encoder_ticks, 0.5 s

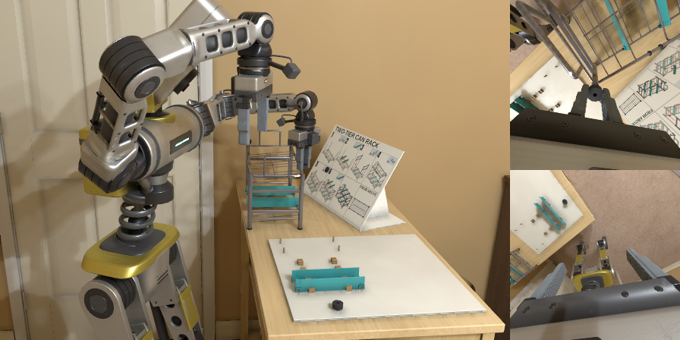R joints 147 30 -105 100 -40 98 -114, 326 -103 476, 0 0 -100, 0 -100 0, 110. L joints 110 100 -103 109 -91 98 163, 304 494 226, 0 0 -100, 43 90 0, 24. Torso joints 456. Base. Camera 656 -1127 742, -29 91 -31, 95 31 1
3717,2393,853,3182,1590,3163,754,110,3305,3190,880,3288,1012,3165,3907,24,456,0,0,2048

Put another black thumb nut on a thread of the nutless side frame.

3716,2388,853,3176,1590,3165,753,110,3295,3193,871,3286,1010,3149,3904,14,455,0,0,2048
